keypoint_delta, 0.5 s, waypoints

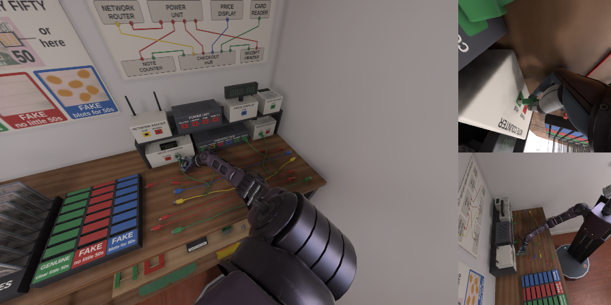R -258 586 539, -92 -7 39, -13 98 -12, 0, tips 6 28 105, 14 43 105, 6 38 53, -9 36 47, -18 35 43. Base. Head -52 45. Camera 623, 0 70 71, 100 0 0

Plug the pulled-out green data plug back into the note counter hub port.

R499505504501490497499490498t509526490i505477488m500500500r500500500l501500501 B500500500 E501500
